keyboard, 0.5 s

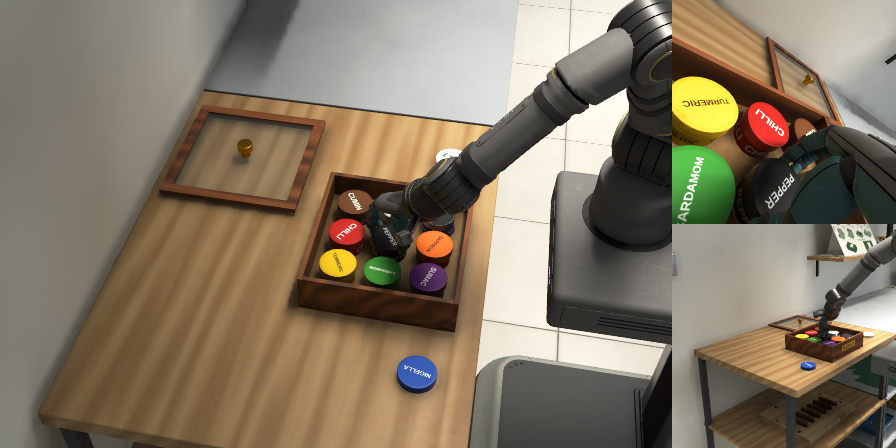R 79 1012 952, -1 100 0, -62 -1 79, 49, tips 12 10 104, 18 71 105, 3 72 105. Base. Camera 1887, 0 72 70, 100 1 0

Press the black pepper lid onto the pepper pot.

> a1 r12 z5 thumb -4 -42 12 index 1 29 5 middle -1 18 3
